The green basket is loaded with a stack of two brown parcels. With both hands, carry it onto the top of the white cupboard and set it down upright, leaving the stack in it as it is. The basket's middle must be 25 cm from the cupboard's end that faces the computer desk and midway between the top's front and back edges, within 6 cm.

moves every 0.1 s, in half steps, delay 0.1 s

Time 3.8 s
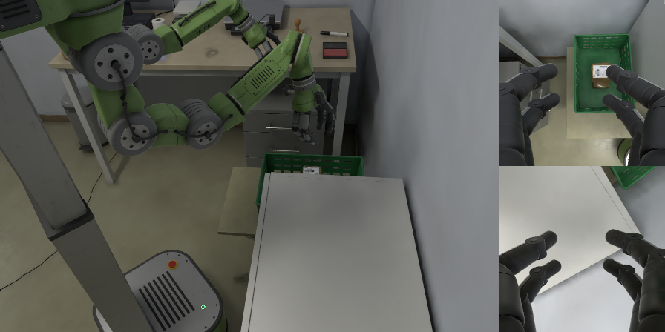C543 R533678472526595483567495574050t518467647i518533647m482533647r482467647e457643439 L511672565561579495485506401050t518533647i518467647m482467647r482533647e409633525

R484494583481472487500 L502510517509488496500
R480494582479472487500 L502510515509490496500
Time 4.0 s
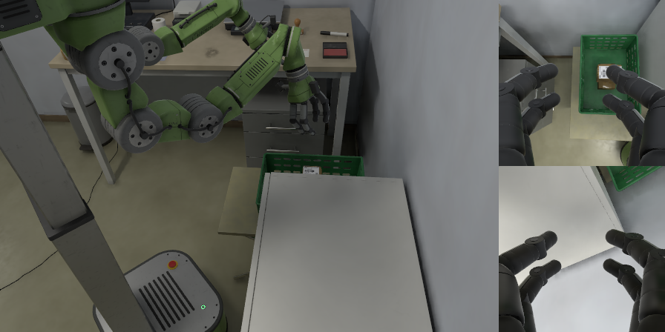C543 R532678481532592479559498581050t518467647i518533647m482533647r482467647e456642444 L512674567562578501490509401050t518533647i518467647m482467647r482533647e409634524

R476494581477472486500 L504508516509490498500
R474494580477472486500 L504510516509490498500
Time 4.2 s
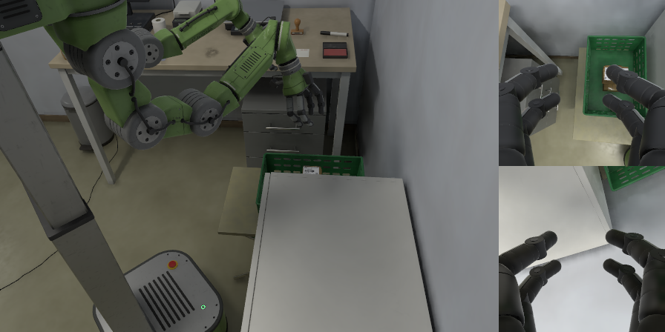C543 R530677490539588474550503586050t518467647i518533647m482533647r482467647e455642450 L512675569563578505493512401050t518533647i518467647m482467647r482533647e409635523

R474496580477472486500 L502512515509488496500
R474496574477474486500 L503510513509490496500
